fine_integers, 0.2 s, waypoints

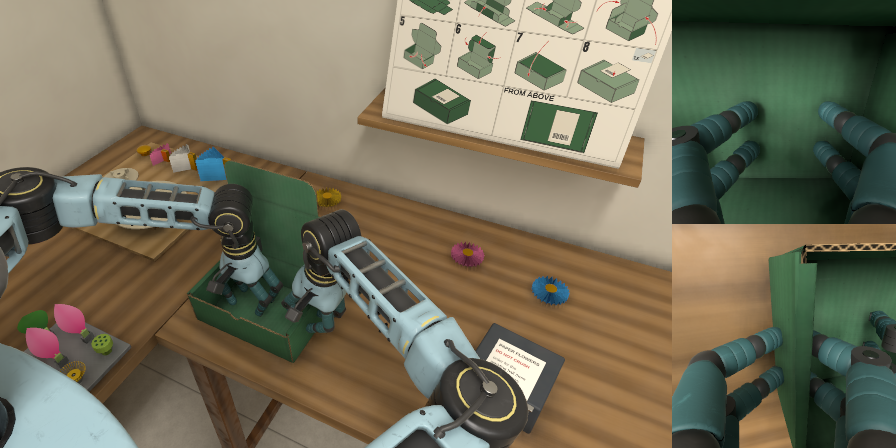R 485 -51 810, 1 21 -98, 5 98 21, 3, tips 18 -7 128, 19 13 128, -19 13 128, -19 -6 128. L 496 90 778, 0 -2 -100, 1 100 -2, 46, tips 19 34 130, 19 -28 129, -19 -28 130, -19 34 131. Base. Camera 24 -354 1509, 66 36 -66, 45 -89 -3
48501,-5096,80962,721,31175,3353,326,1824,-695,12753,1857,1252,12821,-1857,1323,12848,-1857,-623,12777,49599,8981,77829,211,31370,-237,4556,1867,3395,13041,1857,-2781,12945,-1857,-2846,12965,-1857,3359,13053,0,0,0

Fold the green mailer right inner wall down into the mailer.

48604,-4791,80990,655,31269,2677,0,1825,837,11909,1857,-860,11653,-1857,-891,11634,-1857,1757,11130,49531,9076,76395,214,31416,18,5768,1862,3708,13091,1857,-3649,13135,-1857,-3681,13144,-1857,3642,13074,2,10,2
